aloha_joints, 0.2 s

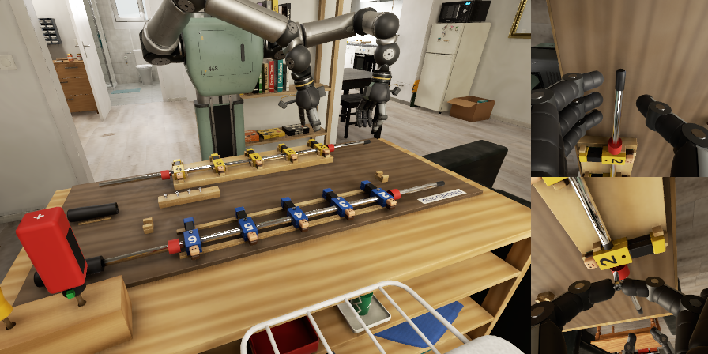R joints 117 -12 -112 91 -46 17 34, 445 221 115, 8 28 -96, -97 25 0, 5, tips 0 -14 129, 23 91 138, 0 9 131, -23 91 138. L joints 128 71 -128 106 -83 15 -59, 461 435 109, 0 -7 -100, 100 -2 0, 34, tips 0 27 145, 23 -25 146, 0 -25 147, -23 -25 146. Torso joints 672. Base. Camera 1250 -247 424, -83 29 -47, 34 94 -2
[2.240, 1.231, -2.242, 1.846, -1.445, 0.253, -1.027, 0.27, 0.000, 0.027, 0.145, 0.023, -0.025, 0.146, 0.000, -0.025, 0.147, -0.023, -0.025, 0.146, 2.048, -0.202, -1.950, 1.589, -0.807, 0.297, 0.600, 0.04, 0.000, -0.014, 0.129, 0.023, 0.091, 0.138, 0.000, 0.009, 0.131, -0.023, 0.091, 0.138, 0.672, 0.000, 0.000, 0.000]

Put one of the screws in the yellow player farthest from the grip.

[2.239, 1.228, -2.241, 1.846, -1.444, 0.255, -1.025, 0.27, 0.000, 0.027, 0.145, 0.023, -0.025, 0.146, 0.000, -0.026, 0.147, -0.023, -0.026, 0.146, 2.009, -0.258, -1.998, 1.515, -0.735, 0.342, 0.397, 0.00, 0.000, -0.011, 0.127, 0.023, 0.091, 0.138, 0.000, 0.006, 0.129, -0.023, 0.092, 0.138, 0.672, 0.000, 0.000, 0.000]
